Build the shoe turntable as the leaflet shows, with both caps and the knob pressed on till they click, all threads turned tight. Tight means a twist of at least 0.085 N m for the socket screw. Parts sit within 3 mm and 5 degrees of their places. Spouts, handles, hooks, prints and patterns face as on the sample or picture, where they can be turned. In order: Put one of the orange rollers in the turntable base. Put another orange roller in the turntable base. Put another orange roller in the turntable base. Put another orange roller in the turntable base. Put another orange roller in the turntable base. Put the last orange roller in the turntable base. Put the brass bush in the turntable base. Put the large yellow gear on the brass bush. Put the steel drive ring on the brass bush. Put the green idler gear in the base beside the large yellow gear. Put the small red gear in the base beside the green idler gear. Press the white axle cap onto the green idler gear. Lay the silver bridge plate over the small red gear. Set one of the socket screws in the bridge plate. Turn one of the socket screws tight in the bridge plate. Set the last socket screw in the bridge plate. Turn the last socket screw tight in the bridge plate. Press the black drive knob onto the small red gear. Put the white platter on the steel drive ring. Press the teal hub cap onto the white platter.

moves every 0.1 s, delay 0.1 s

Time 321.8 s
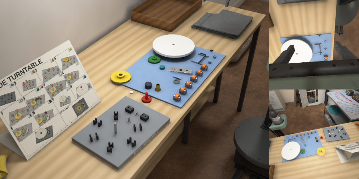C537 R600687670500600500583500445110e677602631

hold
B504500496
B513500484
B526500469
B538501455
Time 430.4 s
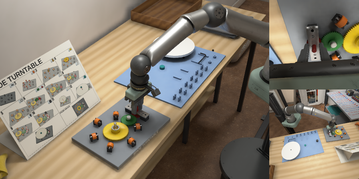C537 R501740526493600505438500422026e576655572

hold
R500500500500500500510
R500500500500500500508
hold
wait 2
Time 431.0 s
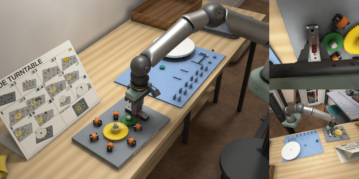C537 R501740526493600505438500422035e576655572

hold
R500494500500501500500
R501482501500502500500e503494503
R507472508500506500500e508484510
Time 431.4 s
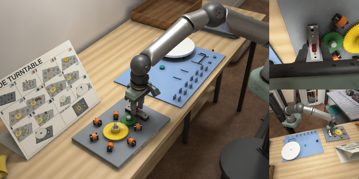C537 R501738526493600505437500422034e576654572

R516467521499510499500
R524469530499513499500
R529478537499516499500
R533486541499517499500
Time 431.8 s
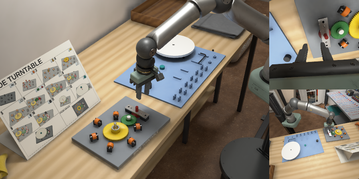C537 R509725536495600505425499434034e583643580

R534491543499518499500e530466527
R534494542499518499500e530471524
R533497541499518499500e530474520
R532499540500519499500e530477516
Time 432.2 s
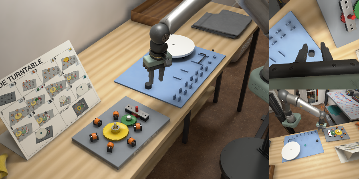C537 R523722555497600505410499457034e596628591

R531499540500519499500e529480512
R531500539500518499500e529482510
R530500538500518499500
R529500537500519499500
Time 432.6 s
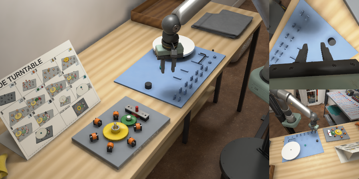C537 R536721573499600505401500484034e609618597

R529500537500519499500
R530500537500518499500
R529500537500518499500
R529499537500519499500e523490504
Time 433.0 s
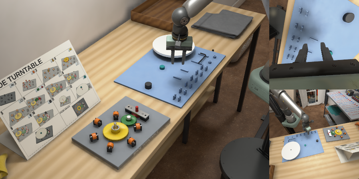C537 R549721589501600505401501512034e621612599

R529500536500519499500e522491503
R530500537501518499500e521492501
R529500537501518499500
R529500538501519499500
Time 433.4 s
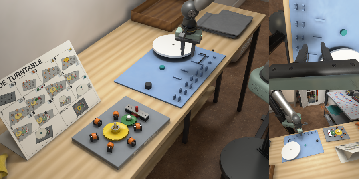C537 R562721606504600505408502540034e630608600

R530501538501519499500
R531502538501518499500
R532504540501518499500
R533506541501518499500
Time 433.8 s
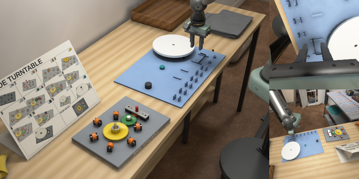C537 R575722623506600504423502564034e637606600

R533508542501518499500
R533512542502518499500e506502514
R532517541502517499500
R530523537502515500500
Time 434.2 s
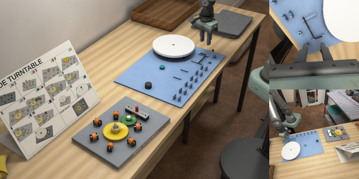C537 R589726642508600504444501583034e640606604

R524530530502514500500
R517531521501511499500
R509527511501506499500
R503517504501503500500
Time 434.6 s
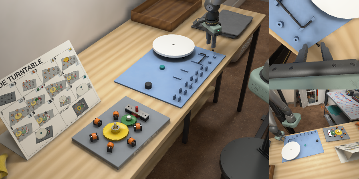C537 R598739654510599504460500592034e637610614

R501507501
hold
hold
hold
R499497499495496502487
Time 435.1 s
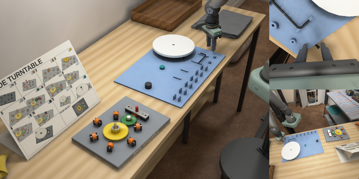C537 R599742654510599504462500593034e635612616

R499495499490491505500
R502495501485487508500e524504522
R502497502482484511500e528509530
R503499503481483513500
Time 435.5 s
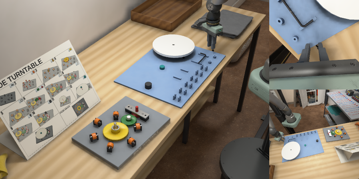C537 R599740654504600491451509587021e641612622

R502500502481483514500
R502501503482483516500
R503501503483483518500e530525537
R503501502483484519500
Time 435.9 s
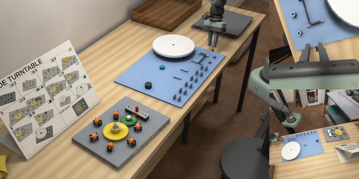C537 R600740655490592463428519567021e652619637

R503501502484485519500
R503502503485487520500
R504502504487489519500e527535529
R504505505491492514500
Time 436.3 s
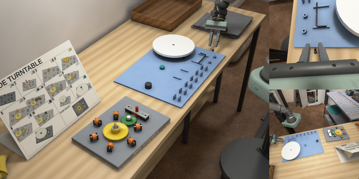C537 R601741656476575438411509544021e664633652

R503507504495495508500
R502505502
hold
hold
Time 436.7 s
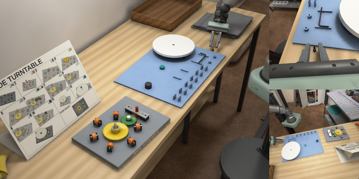C537 R602743658472565429407500536021e669642659

hold
R500506500499500500500
R500511500
R500512500
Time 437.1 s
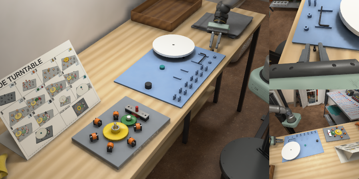C537 R602744658472564428407500536021e669643659

R500509500
R500506500
hold
hold
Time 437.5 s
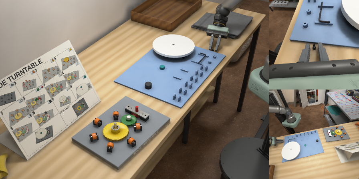C537 R602748658472564428407500536022e669646661

R500500500500500500478
hold
hold
hold
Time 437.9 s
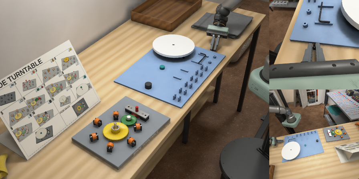C537 R602748658472564428407500536008e669646661

R500498500
R499489499502500500500
R497480496504499500500
R491479486509498500500e497472480
R483483475514496500500e492466473
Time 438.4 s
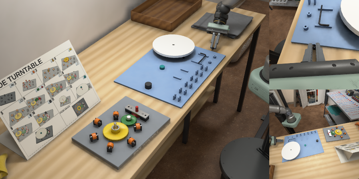C537 R602743658472566430407499536008e669641658

R478489468517495500500e485465470
R476495465517495500500e480468471
R475498464517494500500e478472471
R475500464517493500500
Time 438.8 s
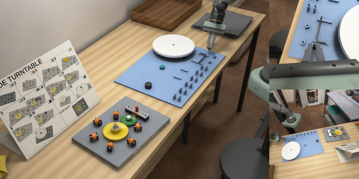C537 R593738644476581446404491528008e663626646

R474500462516492500500
R473499461516491500500
R472498459515490500500
R472498458514490500500
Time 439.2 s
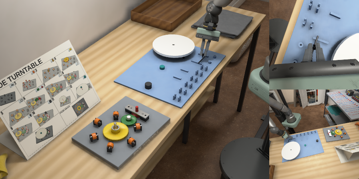C537 R582738628481592465402485513008e651616631

R472498458512489500500
R471498458511488500500e471494473
R471498458509488500500
R471498457508488501500
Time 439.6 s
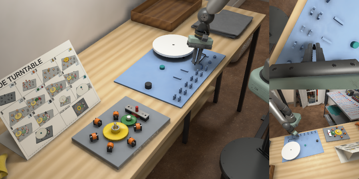C537 R570737609486597481401484493008e637611617

R471498457507488501500
R471498456507488501500
R471497456506488502500
R471497456506487503500
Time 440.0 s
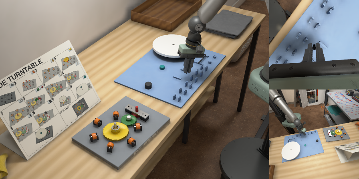C537 R558736589487599490405485474008e625611605

R471498457506487503500e476508481
R470498456506488503500
R470497456506488503500
R470497456507488503500
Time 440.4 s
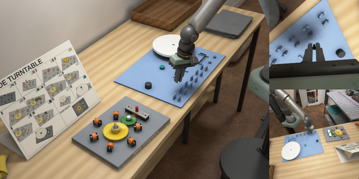C537 R545735570484599496412485455008e615614596

R470497457508489504500
R470497457508490505500e478513472
R470497457509490504500e478515472
R469497458510490504500e478518468
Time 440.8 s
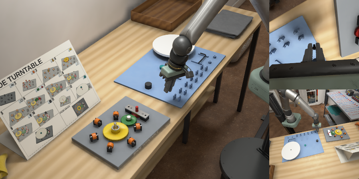C537 R532734550479598505422486439008e605619583

R469497457511491504500e479520465
R470498458512492504500e480522463
R471500460512493504500e481525462
R474502463511494504500e483526464
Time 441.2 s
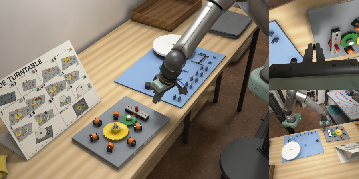C537 R519733531472595517432493427008e596628568

R481506473508496503500e487523473
R489509484504497502500
R495507494
hold
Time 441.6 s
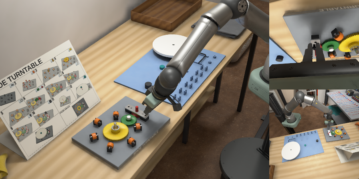C537 R511735519467591526437500422008e590638556

R500500500500500500500
R500500501
hold
hold
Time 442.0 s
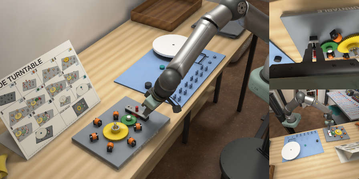C537 R511736518466590526438500422008e589639556

hold
hold
R500500501
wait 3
R500504499
R500508499
hold
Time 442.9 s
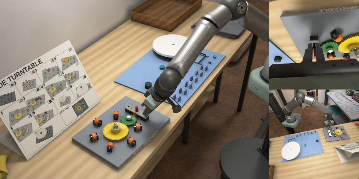C537 R511737519466590526438500422008e589639556

hold
hold
R500500500500500500510
R500500500500500500509
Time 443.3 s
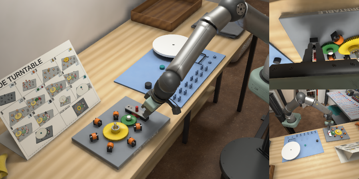C537 R510738519466590526438500422008e589640555

hold
hold
R500496500500498499500
R501490500501495497500
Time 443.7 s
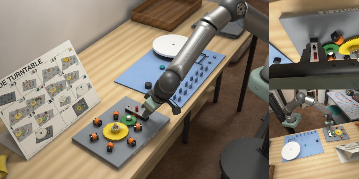C537 R510738518467590526438500421017e589640555

R501489500503488495500
R500494499505480492500
R500497499505474489500
R501498500505472488500
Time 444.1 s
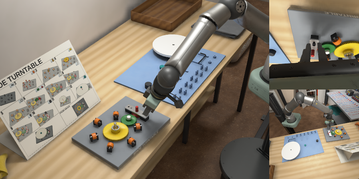C537 R511735518470592524458510410017e589639558

R501498499505472489500
R500499499504472490500e492507514
R500499500504471490500
R500499500504471490500
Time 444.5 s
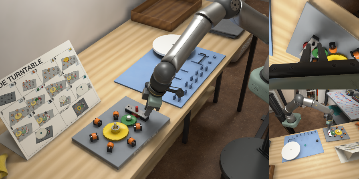C537 R511734518476595519502520402017e586641563

R501498499503471490500
R500499501502471491500
R500499500502470491500
R500499499502470492500e492510512
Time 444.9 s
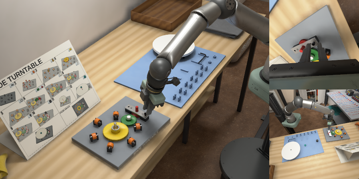C537 R511733518482597514547521414017e583644568

R500500500501470492500
R499500501500470492500
R499500500500470493500
R500500501500470494500
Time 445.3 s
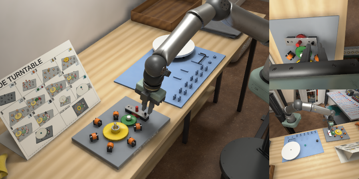C537 R511733518489599508582514445017e580648573

R500500501499470494500
R499500500499470494500e493513510
R499501501499470494500
R499501501498471495500
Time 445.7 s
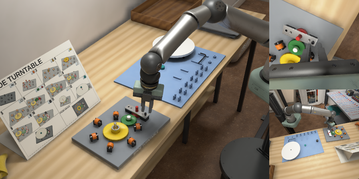C537 R511733518495600504599505487017e577652577

R498502501498476496500
R497503502498483498500
R498504502499491499500
hold
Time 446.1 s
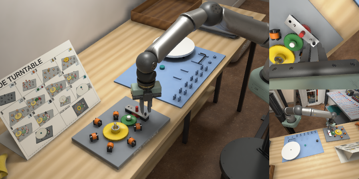C537 R510734519500600500598500519017e575657579

R500500500500499500500
hold
hold
R500504500
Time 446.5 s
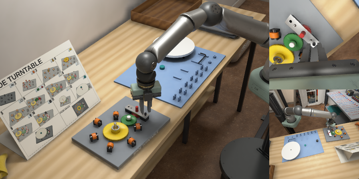C537 R510734519500600500598500521017e575657580

R500507500
R500508500
R500507500
R500505500
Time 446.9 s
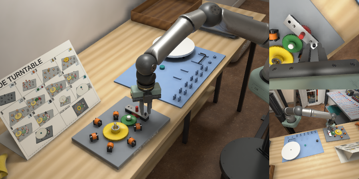C537 R510737519500600500598500521017e574658580

hold
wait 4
R500500499
hold
hold
